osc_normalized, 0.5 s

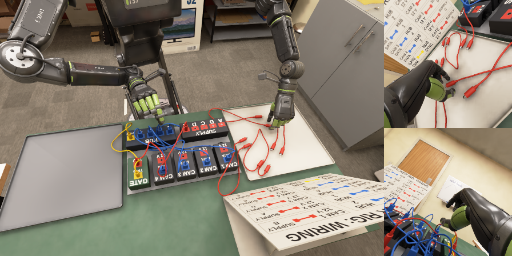R 497 -118 174, 87 6 -49, 50 -4 87, 19, tips 15 23 124, 15 70 125, 6 44 75, -10 40 66, -22 39 59. L 596 322 23, 0 0 -100, -84 54 0, 14, tips 15 -27 124, 15 -68 126, 7 -43 73, -10 -40 63, -22 -40 57. Base. Camera 831 -202 625, -49 29 -82, 45 89 5

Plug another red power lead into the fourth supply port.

[0.000, 0.000, 0.000, 0.000, 0.000, 0.000, 0.61, 0.000, 0.000, 0.000, 0.000, 0.000, 0.000, 0.000, 0.000, 0.000, 0.000, 0.000, 0.000, 0.000, 0.000, 0.000, 0.000, 0.001, 0.248, 0.000, 0.000, 0.000, 0.72, 0.000, 0.000, 0.000, 0.000, 0.000, 0.000, -0.006, 0.002, 0.004, 0.000, 0.001, 0.014, 0.003, 0.003, 0.006, 0.000, 0.000, 0.000]
